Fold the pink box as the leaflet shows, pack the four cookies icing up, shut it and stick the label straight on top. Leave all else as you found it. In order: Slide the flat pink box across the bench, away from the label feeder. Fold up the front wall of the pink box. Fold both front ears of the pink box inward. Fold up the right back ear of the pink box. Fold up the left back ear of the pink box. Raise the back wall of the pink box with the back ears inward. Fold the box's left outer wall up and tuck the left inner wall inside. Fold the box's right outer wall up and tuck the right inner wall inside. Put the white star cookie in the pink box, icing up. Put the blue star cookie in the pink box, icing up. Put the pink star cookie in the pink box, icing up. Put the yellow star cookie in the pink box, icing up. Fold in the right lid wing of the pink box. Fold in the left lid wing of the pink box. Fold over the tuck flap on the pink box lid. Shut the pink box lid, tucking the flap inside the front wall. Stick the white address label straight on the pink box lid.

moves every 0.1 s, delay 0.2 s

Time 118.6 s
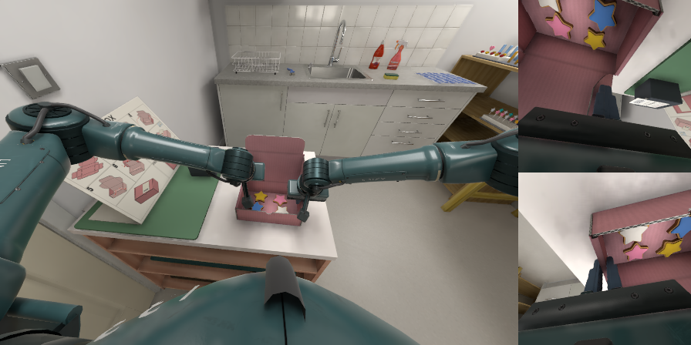C543 R535623344504594534400500510010e597540299 L491605356505577564400500509000e418540316 E506543

L497477486491482498507
L504470492488477497508
L507467496486474497500
L508466497486473497506e526482506
L509467500487472496500
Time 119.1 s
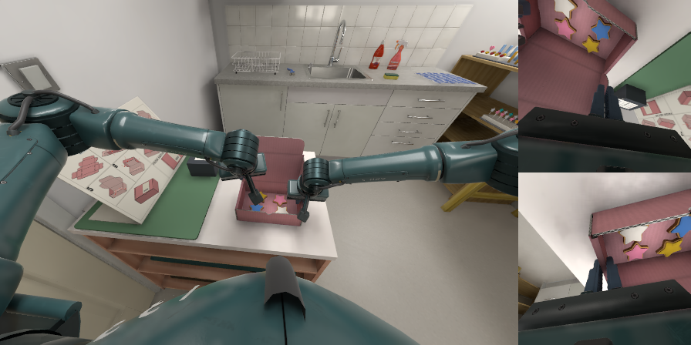C543 R535623344503594534400500509009e597540298 L489594346491585551402503478008e418536316 E506543

L509467503488472495500
L509469507490472493500
L510471510491472492500e517480499
L510474514493471492500e519480499
L510476518494471492500
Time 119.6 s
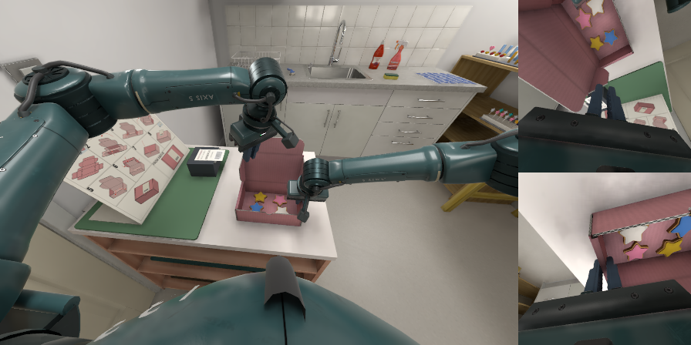C543 R535623344503594534400500509009e597540298 L494575349481596520430501428010e432526318 E506543

L510484527496472490500
L510492537498473488500
L511499545500473487500
L510503546501474487500
L506504531502484492500
